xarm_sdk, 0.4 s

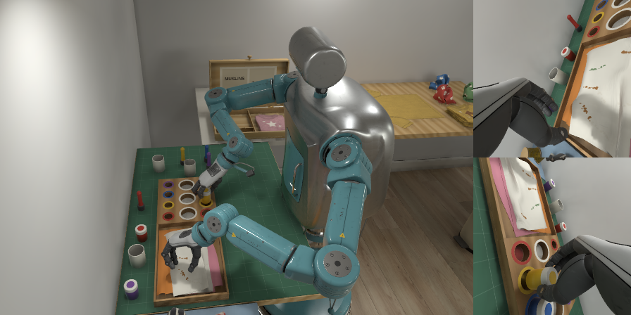R 444 -22 846, 15 -30 -94, 88 47 0, 30, tips 15 23 124, 21 68 126, 4 69 125. L 536 304 875, 10 18 -98, -87 50 1, 34, tips 15 -22 124, 21 -71 125, 4 -72 126. Base. Camera 517 932 1696, -15 -80 -59, -99 15 4
right.set_servo_cartesian([443.9, -22.1, 845.8, -179.7, 19.5, 118.0])
right.set_gripper_position(268)
right.move_thumb(15.0, 22.8, 124.1)
right.move_index(21.5, 67.6, 125.6)
right.move_middle(3.9, 68.5, 125.4)
left.set_servo_cartesian([536.1, 303.6, 875.2, 179.5, 11.9, -120.0])
left.set_gripper_position(304)
left.move_thumb(15.1, -21.9, 124.3)
left.move_index(21.1, -71.0, 125.4)
left.move_middle(3.6, -71.5, 125.8)
base.move(0.0, 0.0, 0.0)

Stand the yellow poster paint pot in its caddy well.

right.set_servo_cartesian([443.7, -22.3, 841.1, -179.7, 19.5, 118.1])
right.set_gripper_position(135)
right.move_thumb(15.8, 34.6, 121.5)
right.move_index(21.0, 59.6, 123.7)
right.move_middle(4.0, 65.3, 124.5)
left.set_servo_cartesian([535.7, 303.7, 875.4, 179.5, 11.9, -120.0])
left.set_gripper_position(305)
left.move_thumb(15.3, -21.8, 124.3)
left.move_index(20.7, -71.2, 125.6)
left.move_middle(3.7, -71.7, 125.8)
base.move(0.1, -0.2, 0.0)
